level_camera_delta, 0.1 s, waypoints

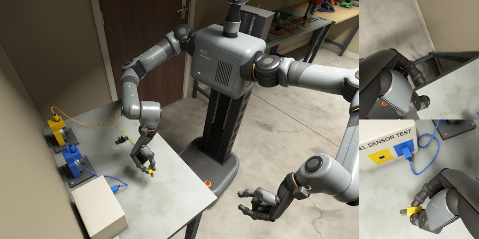R -82 689 451, 46 75 -48, -84 55 4, 1, tips 16 32 123, 24 55 124, 6 45 63, -14 43 56. L 211 577 277, -81 45 39, -23 -84 49, 10, tips 17 -28 123, 25 -64 125, 6 -44 75, -13 -40 67. Base. Camera 769, 3 69 72, 100 -5 0

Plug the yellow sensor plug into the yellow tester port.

R496496493504513489499t505518495i499484492m500500501r500499500 L500500500500500500501t500501501i500499500m500500499r500500500 B500500499
